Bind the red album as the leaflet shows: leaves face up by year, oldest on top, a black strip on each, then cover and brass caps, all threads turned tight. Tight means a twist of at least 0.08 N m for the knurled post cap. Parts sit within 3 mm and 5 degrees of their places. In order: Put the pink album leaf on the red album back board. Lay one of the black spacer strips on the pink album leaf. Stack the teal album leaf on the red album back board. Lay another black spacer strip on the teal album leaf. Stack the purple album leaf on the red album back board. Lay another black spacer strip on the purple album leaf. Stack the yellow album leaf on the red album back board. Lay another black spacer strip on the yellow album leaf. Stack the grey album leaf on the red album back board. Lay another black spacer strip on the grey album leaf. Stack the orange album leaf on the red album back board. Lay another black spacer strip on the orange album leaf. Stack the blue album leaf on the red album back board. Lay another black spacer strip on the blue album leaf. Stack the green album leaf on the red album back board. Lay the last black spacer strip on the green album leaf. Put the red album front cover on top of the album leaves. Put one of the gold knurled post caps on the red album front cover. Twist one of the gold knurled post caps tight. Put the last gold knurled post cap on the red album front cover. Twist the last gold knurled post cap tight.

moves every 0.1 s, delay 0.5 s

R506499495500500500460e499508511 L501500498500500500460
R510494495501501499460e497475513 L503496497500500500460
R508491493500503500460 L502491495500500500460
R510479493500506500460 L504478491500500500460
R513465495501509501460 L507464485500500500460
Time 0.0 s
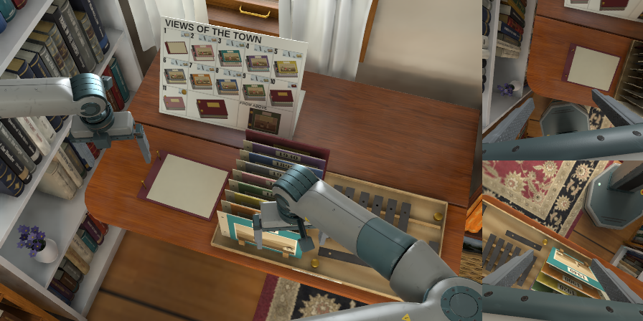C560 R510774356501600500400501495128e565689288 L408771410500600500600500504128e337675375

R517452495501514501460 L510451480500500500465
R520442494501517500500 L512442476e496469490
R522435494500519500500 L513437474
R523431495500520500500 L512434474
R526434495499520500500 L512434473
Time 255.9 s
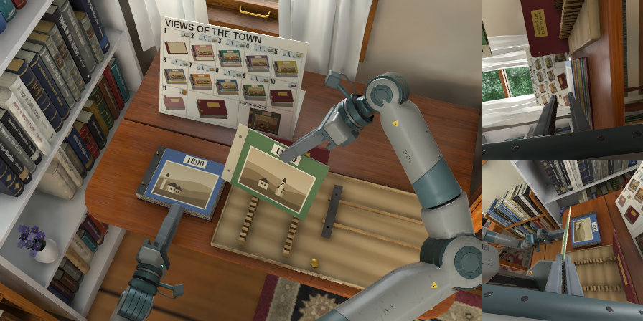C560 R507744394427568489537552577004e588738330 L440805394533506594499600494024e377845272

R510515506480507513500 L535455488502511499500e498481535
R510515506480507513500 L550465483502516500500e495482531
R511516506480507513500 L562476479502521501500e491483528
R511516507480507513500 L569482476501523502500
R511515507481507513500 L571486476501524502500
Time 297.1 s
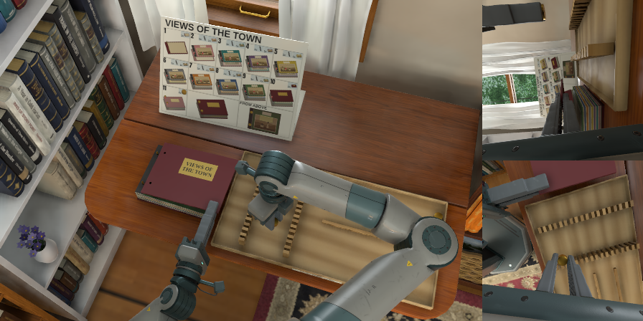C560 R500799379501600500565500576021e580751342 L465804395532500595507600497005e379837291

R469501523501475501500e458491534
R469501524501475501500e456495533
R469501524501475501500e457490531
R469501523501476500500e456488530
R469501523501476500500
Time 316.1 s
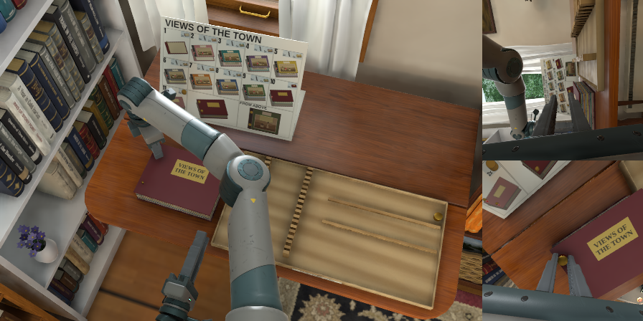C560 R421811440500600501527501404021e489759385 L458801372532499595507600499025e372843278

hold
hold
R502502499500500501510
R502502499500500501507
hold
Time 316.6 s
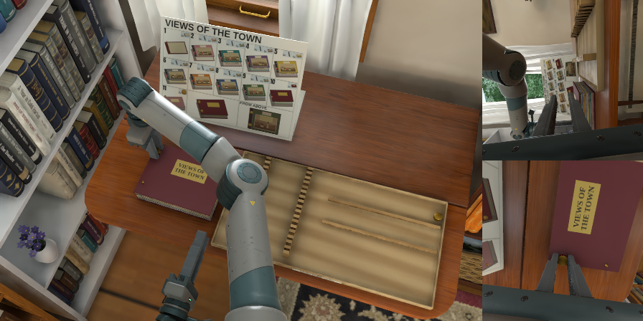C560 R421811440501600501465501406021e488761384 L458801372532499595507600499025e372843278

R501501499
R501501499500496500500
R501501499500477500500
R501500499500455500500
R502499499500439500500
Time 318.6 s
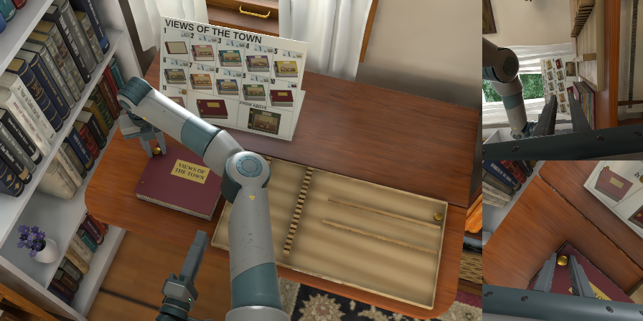C560 R421811440500600500594500533028e490754385 L458801372532499595507600499025e372843277

R501500499500429500500
R502500499500429500500
R502501499500430500500
R501501499500430500500
R501501499500430500500
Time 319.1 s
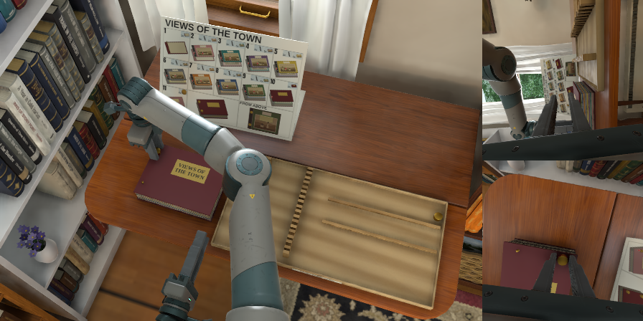C560 R421811440500600500520500598028e491752386 L458801372532499595507600499025e372843277

R501501499500429500500
R501500499500429500500
R501500499500429499500
R502500499500430499500
R501501499500434500500
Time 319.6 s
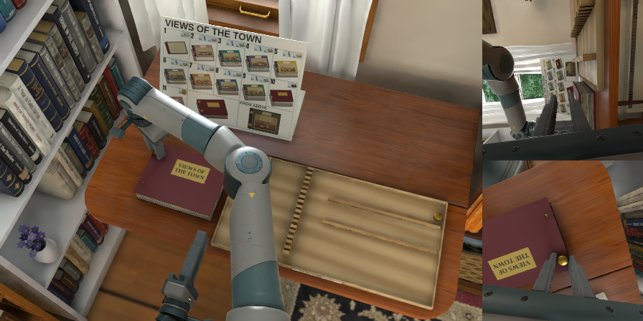C560 R421811440500600500426500567028e491750386 L458801372532499595507600499025e372843277

R502501499500453500500
R502501499500474500500
hold
R501501499500497500472
hold
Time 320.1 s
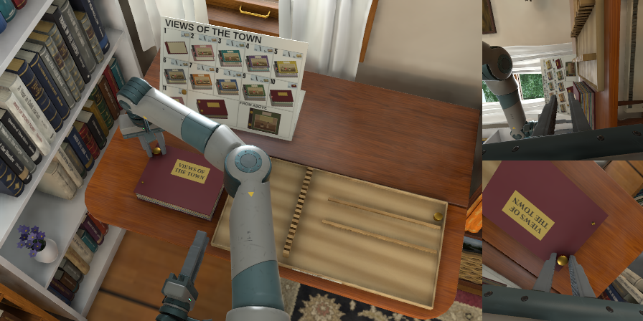C560 R421811440501600501404501470028e491748386 L458801372532499595507600499025e372843277

hold
hold
R501501499500504500500e480502499
R501501499500523500500
R501502499500545501500
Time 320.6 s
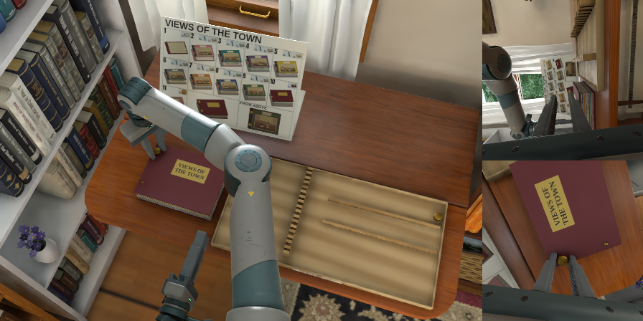C560 R421811440500600501425501434021e491748386 L458801372532499595507600499025e372843277

R501502499500561501500
R501503499500568501500
R501503499500570500500
R501503499500571500500
R501503499500571500500
R502503499500571500500
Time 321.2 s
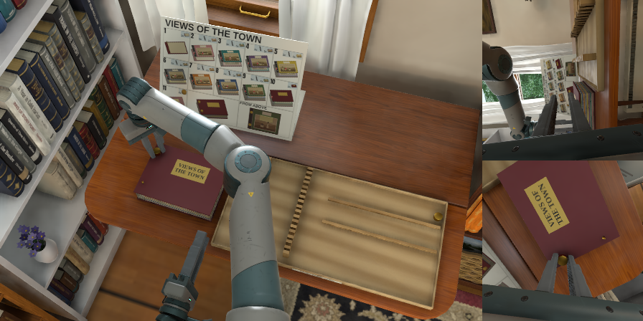C560 R421811440501600500412501452020e491749386 L458801372532499595507600499025e372843277

R502503499500571500500
R502503499500571500500
R502503499500570500500
R502503499500570500500
R502503499500571500500e481506498
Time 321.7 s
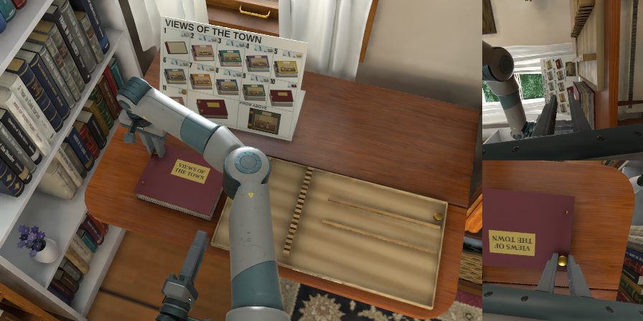C560 R421811440501600500413500549020e491750386 L458801372532499595507600499025e372843278

R502503499500571500500
R502503499500571501500
R502503499500571501500
R502503499500571500500
R502503499500571500500
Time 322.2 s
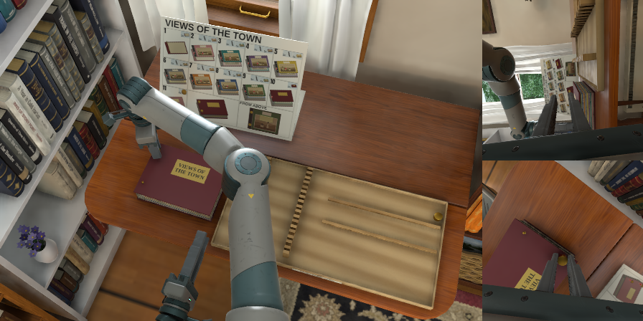C560 R421811440500600500497500600020e490751386 L458801372532499595507600499025e372843277

R501503499500570500500
R501503499500570500500
R501503499500570500500
R501503499500571500500
R501503499500571500500
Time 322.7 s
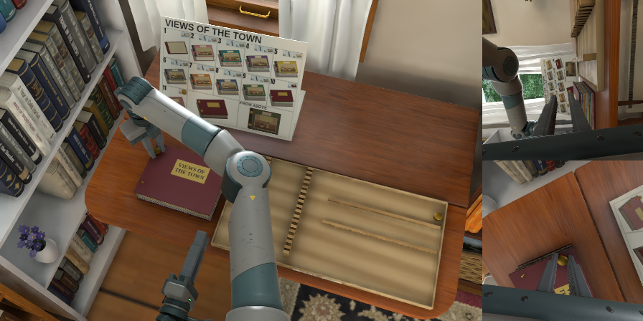C560 R421811440500600500585500553020e490754385 L458801372532499595507600499025e372843277

R501503499500571500500
R501503499500571500500
R501503499500571500500e481507496
R501503499500570500500
R501503499500567501500
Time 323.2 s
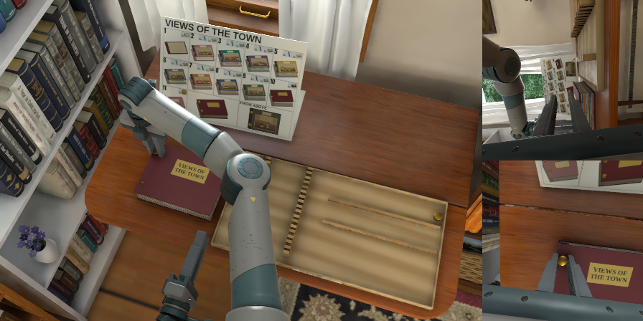C560 R421811440500600500589500454020e490756385 L458801372532499595507600499025e372843277

R501503499500548501500
hold
hold
hold
hold
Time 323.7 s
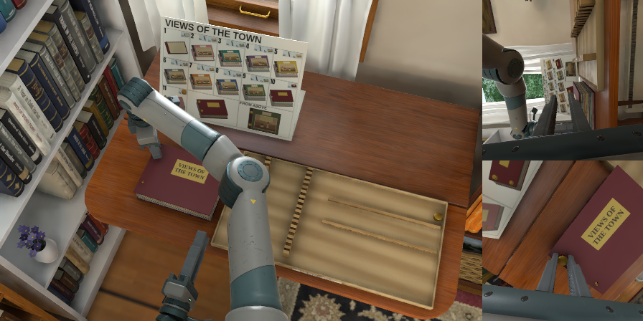C560 R421811440500600501506501400020e489759385 L458801372532499595507600499025e372843277

R501503499500500500500
hold
R501503499500500500510
R501503499500500500507
hold
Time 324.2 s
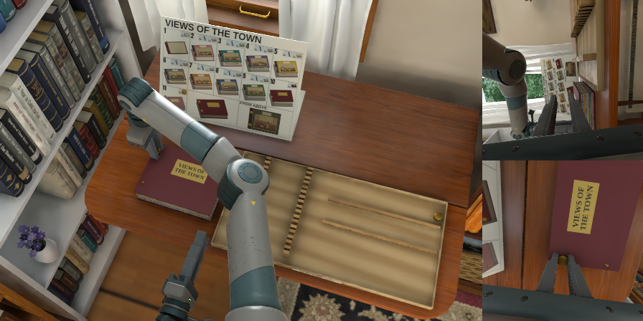C560 R421811440500600501464501407020e488760384 L458801372532499595507600499025e372843277

hold
R502500499500487500500
R502499499500465500500
R501499499500445500500
R501499499500435500500
R501499500500431500500
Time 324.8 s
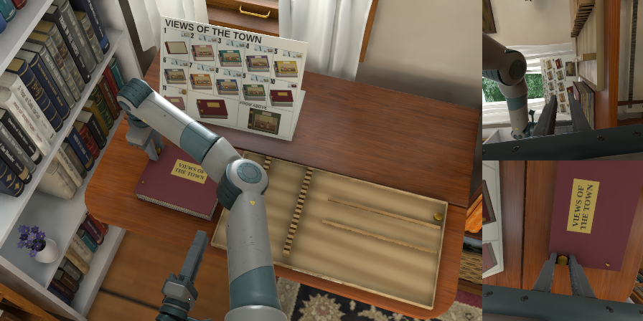C560 R421812440501600501464501407027e488761384 L458801372532499595507600499025e372843277

R501500499499430500500
R501500499499429500500
R501500499500429500500
R501500499500429501500
R502501499500430501500
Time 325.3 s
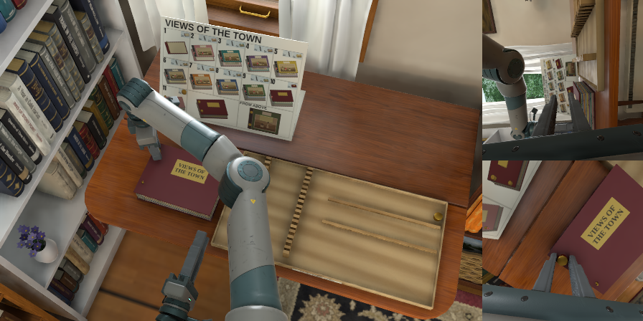C560 R421811440500600501525501403027e489759385 L458801372532499595507600499025e372843277

R502501499500430500500
R501501499500430500500
R501500499500429500500
R501500499500429500500
R502501499500429500500
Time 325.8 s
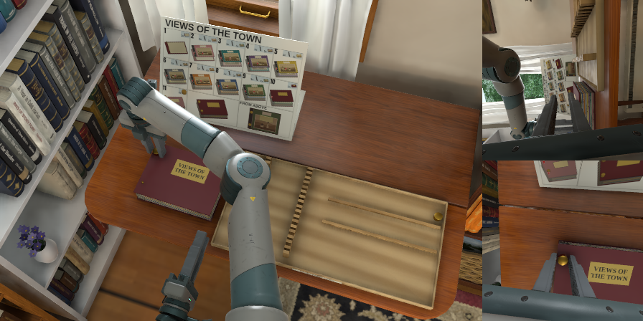C560 R421811440500600500596500472027e490755385 L458801372532499595507600499025e372843277

R502501499500430500500
R502501499500430500500
R501500499499430500500
R501500500499429500500
R501500500500429500500e481498499
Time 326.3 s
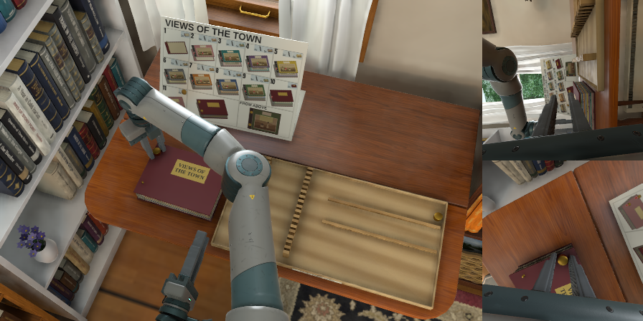C560 R421811440500600500566500576027e491753385 L458801372532499595507600499025e372843277

R502501499500429500500
R502501498500430500500
R502501499500430500500
R501500499500430500500
R501501499500429500500
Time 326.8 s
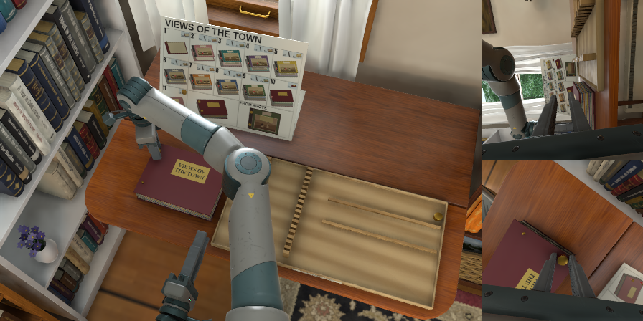C560 R421811440500600500469500595027e490751386 L458801372532499595507600499025e372843277

R501501499500429500500
R501501499500429500500
R501500499500430500500
R501500499500442500500
R502501499500464500500
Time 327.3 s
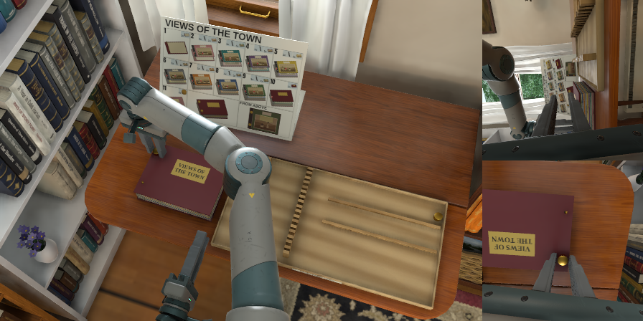C560 R421811440500600500405500532027e491750386 L458801372532499595507600499025e372843277

hold
hold
R501500499500499500472
hold
hold
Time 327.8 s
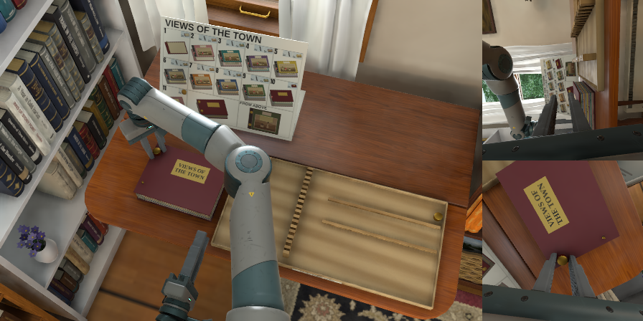C560 R421811440500600500420500440027e491749386 L458801372532499595507600499025e372843277

hold
R501501500500512500500
R501501499500534500500
R501502499500554500500
R501502500500566500500
R501502500500569500500
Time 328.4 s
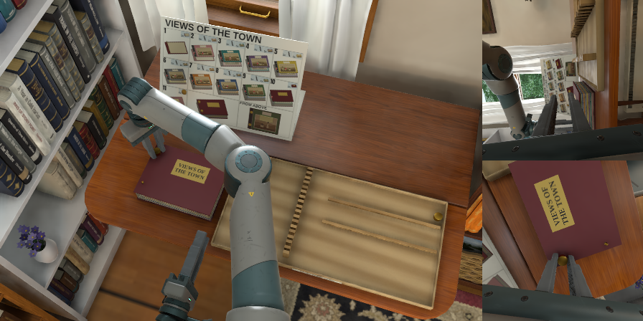C560 R421811440500600500425500434021e491749386 L458801372532499595507600499025e372843277

R501502500500570500500
R502502500501571500500
R502502499501571500500
R502502499500571500500
R502502499500570500500
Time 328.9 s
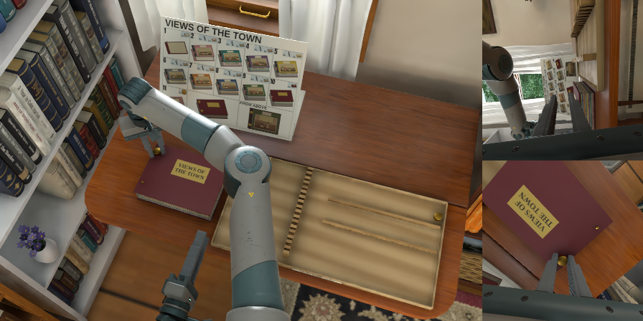C560 R421811440500600500401500489021e491749386 L458801372532499595507600499025e372843277

R502502499500570500500e481505498
R502502499500571500500
R502502499500571500500
R502502499500571500500
R502502499500571500500
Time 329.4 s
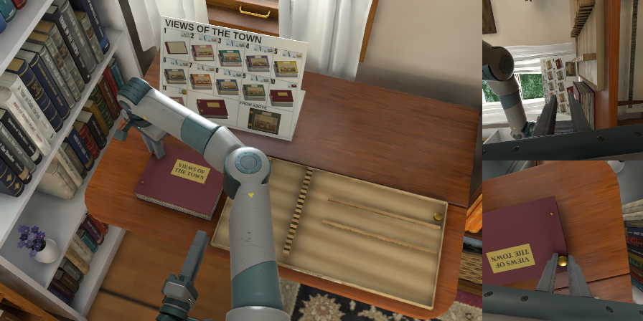C560 R421811440500600500440500580021e491750386 L458801372532499595507600499025e372843277

R502502499500571500500
R502502499500570500500
R502502499500570500500
R502502499500570500500
R502502498500571500500
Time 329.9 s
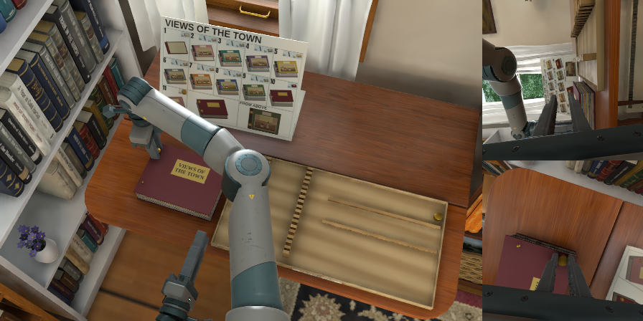C560 R421811440500600500528500596021e490753385 L458801372532499595507600499025e372843277

R501502498500571500500
R501502498500571500500
R501502498500570500500e480507497
R501502499500570500500
R501502499500570500500
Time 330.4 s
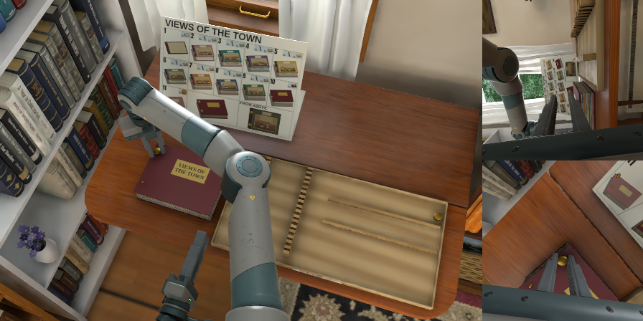C560 R421811440500600500597500525021e490754385 L458801372532499595507600499025e372843277

R501502499500571500500
R501502499500571501500
R501502499500571501500
R501502499500558501500
R501502499500536500500
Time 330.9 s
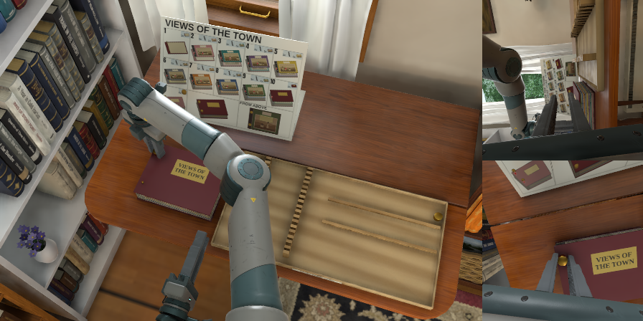C560 R421811440500600501571500429021e490757385 L458801372532499595507600499025e372843277

hold
hold
hold
hold
R501502499500500500510
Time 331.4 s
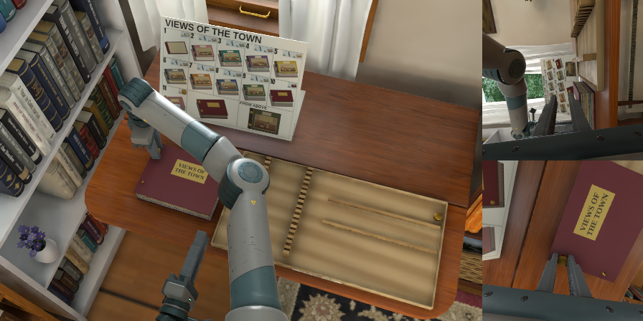C560 R421811440500600501478501402021e489760384 L458801372532499595507600499025e372843277

R501502499500500500507
R501501499500496500500
R501500499500478500500
R501499499500457500500
R501499499500442500500
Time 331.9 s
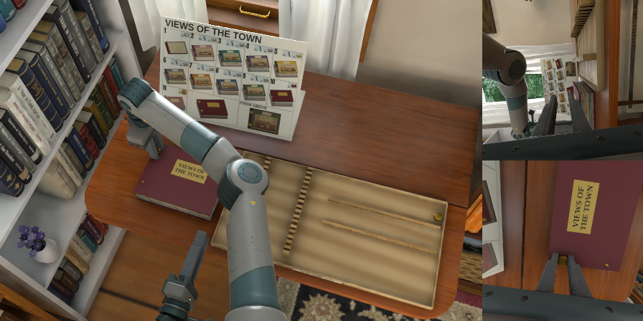C560 R421811440500600501464501407021e488761384 L458801372532499595507600499025e372843277

R501499499500436501500
R501499499500434501500
R502500499500434500500
R501501499500433500500
R501500499500433500500
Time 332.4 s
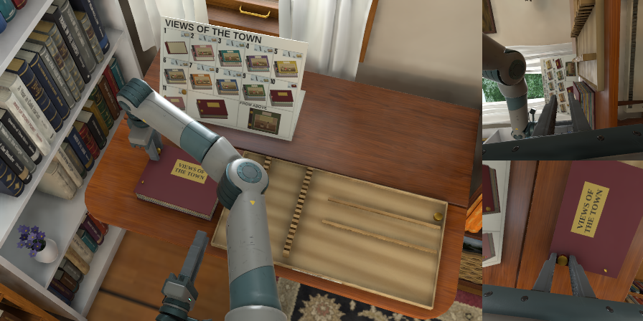C560 R421812440501600501493501400028e488759385 L458801372532499595507600499025e372843277

R501500499500433500500
R502500499500434500500
R502501499500434500500
R501501499500434500500
R501501500500433500500
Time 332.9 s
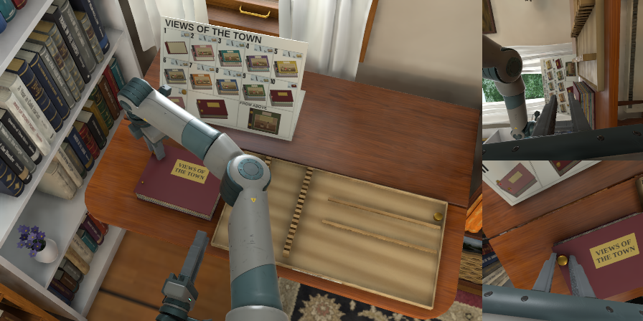C560 R421811440500600501572500430028e490757385 L458801372532499595507600499025e372843277

R501500499500433500500
R502500499500433500500
R502501499500433500500
R502501499499434500500
R501501499499434500500
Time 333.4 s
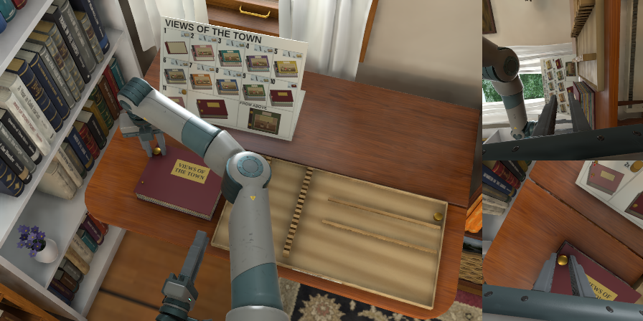C560 R421811440500600500598500521028e490754385 L458801372532499595507600499025e372843277

R501500499500434500500
R501500499500437500500
R502501499500455500500
hold
R501501499500491500500
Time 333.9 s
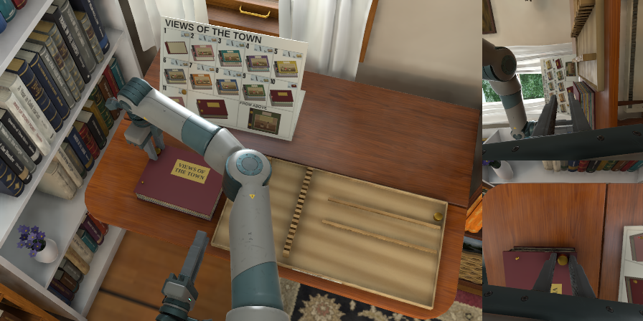C560 R421811440500600500537500593028e491752386 L458801372532499595507600499025e372843277

R501501499500497500472
hold
hold
hold
R502501499500504501500
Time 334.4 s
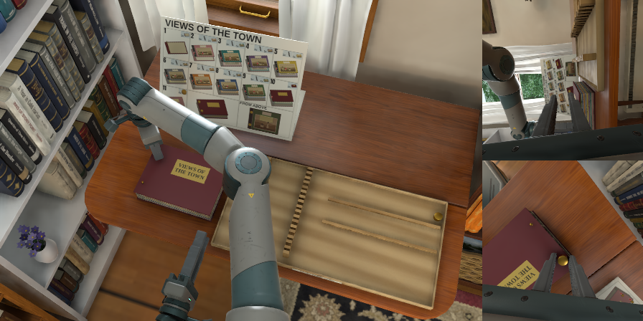C560 R421811440501600500462500593028e491750386 L458801372532499595507600499025e372843277

R502501499500522501500e483503499
R502501499500543500500
R501502499500558500500
R501502499500564500500
R501503499500566501500
R501503499500567500500
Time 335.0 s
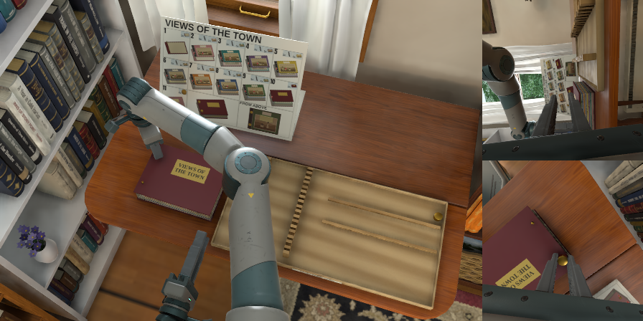C560 R421811440501600500461500592021e491750386 L458801372532499595507600499025e372843277

R502503499500567500500
R502503499500566500500
R501503499500566500500
R501503499500567500500
R501503499500567500500
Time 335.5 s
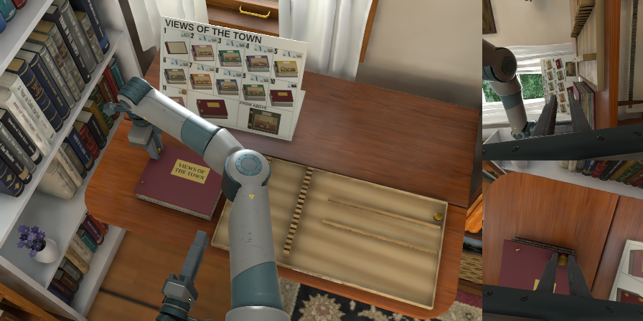C560 R421811440500600500536500593021e490753385 L458801372532499595507600499025e372843277

R501503499500567500500
R501503499500566500500e482506497
R501503499500566500500
R501503499500567500500
R501502499500567500500
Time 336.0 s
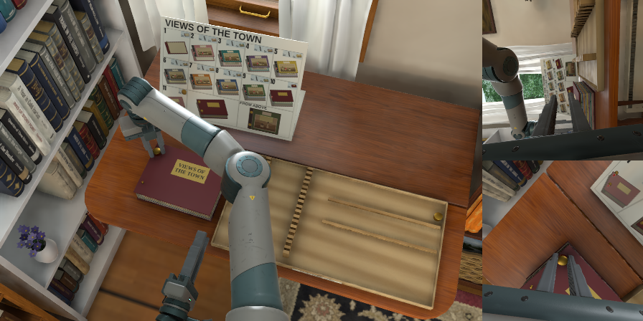C560 R421811440500600500597500522021e490754385 L458801372532499595507600499025e372843277

R501502499500567500500
R501502499501567500500
R501502499500568500500
R501502499500564500500
R501501499500546500500
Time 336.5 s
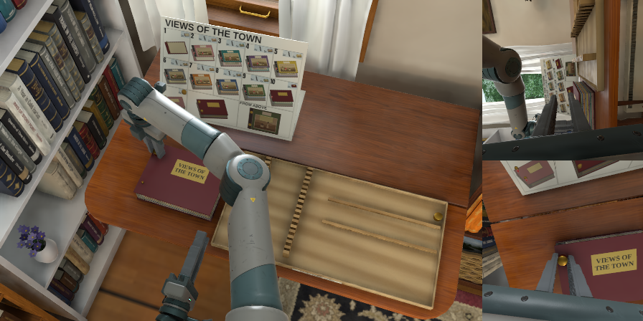C560 R421812440500600500573500432021e489757385 L458801372532499595507600499025e372843277

R501501499500525500500
hold
hold
hold
hold
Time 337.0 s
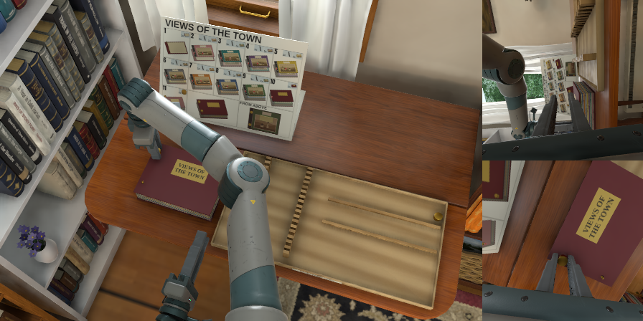C560 R421812440500600500486500401021e488759385 L458801372532499595507600499025e372843277

R501501499500501501510
R501501499500501501509
hold
R502501499500500500500
R502499499
R502497499
